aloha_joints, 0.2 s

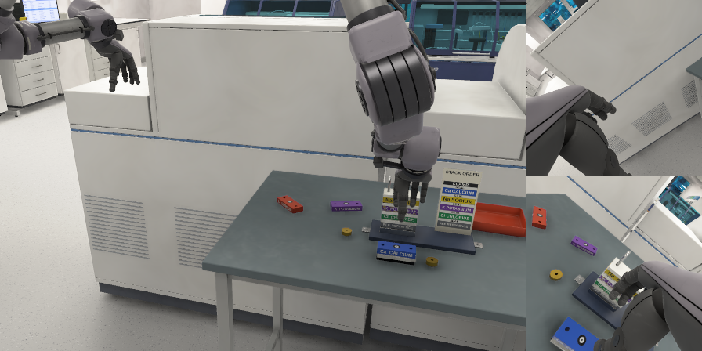R joints -33 25 97 24 -26 -1, 261 -405 131, 0 0 -100, 100 6 0, 57, tips 15 11 124, 24 83 125, 5 83 125, -14 83 122, -36 83 110. L joints -21 44 126 25 -62 28, 397 395 359, 0 0 -100, -100 0 0, 96, tips 15 12 123, 26 -105 124, 5 -106 125, -16 -106 122, -40 -102 103. Torso joints 788. Base. Camera -784 -376 628, 89 26 -38, 28 -96 -1
[-0.370, 0.776, 2.194, 0.433, -1.079, 0.482, 1.00, 0.015, 0.012, 0.123, 0.026, -0.105, 0.124, 0.005, -0.106, 0.125, -0.016, -0.106, 0.122, -0.040, -0.102, 0.103, -0.583, 0.431, 1.687, 0.414, -0.451, -0.013, 0.60, 0.015, 0.011, 0.124, 0.024, 0.083, 0.125, 0.005, 0.083, 0.125, -0.014, 0.083, 0.122, -0.036, 0.083, 0.110, 0.788, 0.000, 0.000, 0.000]

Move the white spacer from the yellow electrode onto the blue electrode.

[-0.370, 0.775, 2.194, 0.431, -1.080, 0.481, 1.00, 0.015, 0.012, 0.123, 0.026, -0.105, 0.124, 0.005, -0.106, 0.125, -0.016, -0.106, 0.122, -0.040, -0.102, 0.103, -0.581, 0.490, 1.801, 0.379, -0.553, 0.095, 0.59, 0.015, 0.011, 0.124, 0.024, 0.083, 0.126, 0.005, 0.083, 0.125, -0.014, 0.083, 0.122, -0.035, 0.083, 0.109, 0.788, 0.000, 0.000, 0.000]
